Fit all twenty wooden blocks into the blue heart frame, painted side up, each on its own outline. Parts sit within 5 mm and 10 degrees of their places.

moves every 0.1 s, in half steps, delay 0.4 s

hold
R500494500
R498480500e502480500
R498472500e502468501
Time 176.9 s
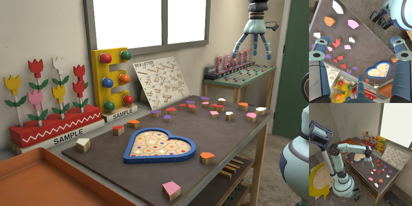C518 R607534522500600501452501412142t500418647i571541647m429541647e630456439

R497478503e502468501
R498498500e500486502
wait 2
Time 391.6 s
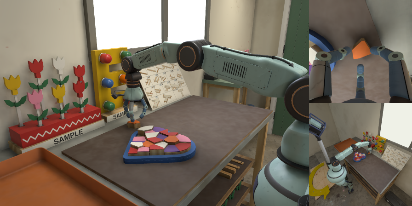C518 R472604518499600501514500599052t500466647i529517647m471517646e534526458

R498516500
R498516500
R500512500
R500508500
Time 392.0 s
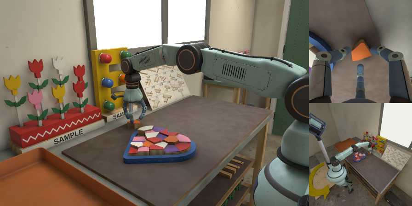C518 R472606518499600501513500599052t500466647i529517647m471517646e533529458

R500504500
hold
Rt500505500i495497500m504498500
hold
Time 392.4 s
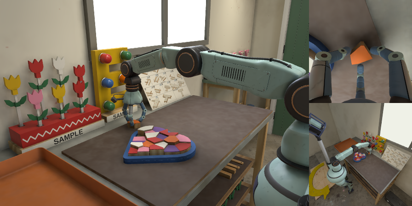C518 R471609518499600501513500599052t500466647i529517647m471517646e533531458

Rt500505500i495497500
Rt500505500i495497500m504498500
Rt500505500i495497500m504498500
Rt500501499i498499499m501500500
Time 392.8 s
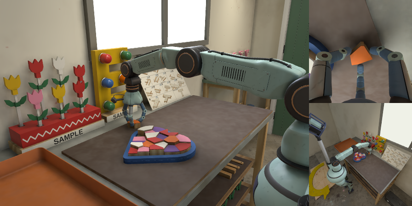C518 R471609518499600501513500599047t500469647i527516647m472516646e533532458

Rt500504498i494497497m504497498
Rt500506497i492495496m507496497
Ri493495497
Ri494496498m506496498
hold
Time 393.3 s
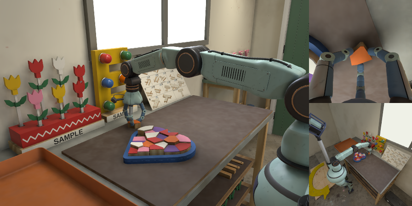C518 R471609518499600501513500599040t500472647i524514647m475515647e533531458

hold
R500496500
R500490500500498500500
R500478500500488500500
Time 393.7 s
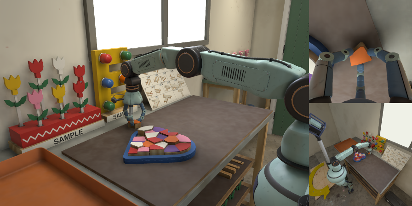C518 R471609518499600501513500599038t500473646i522514646m476514646e533531458

R501470498500474498500
R502462491500456498500
R504456481500440498500
R508456465497432497500
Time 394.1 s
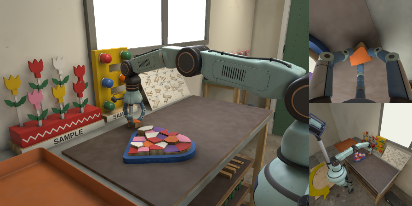C518 R471608518499600501511500599038t500473646i522514646m476514646e533531458

R512462454497430497500
R514470445495430497500
R515476441495430497500
R515486441496432499500
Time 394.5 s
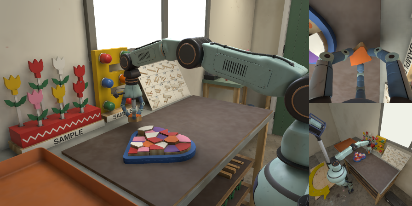C518 R472599515501600500475500597038t500473646i522514646m476514646e534524457

R515490439496430499500i495495498m506495498
R515496439495430497500
R513500442493432497500
R512504446493430497500
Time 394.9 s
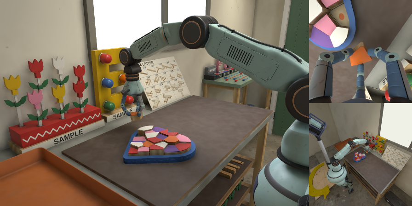C518 R475594503503600499430503571038t500473646i522514646m476514646e535507450

R512504454494430499500
R511506460494430499500
R508510465494432499500
R506510474494438499500
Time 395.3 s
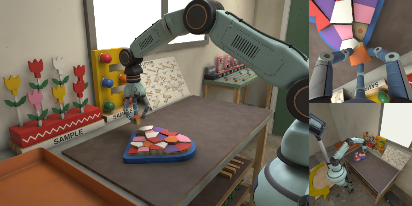C518 R478593490505600498404506526038t500472646i523513646m476514646e537496444

R504510481494446499500
R503508487494460499500
R503504493496474499500
hold
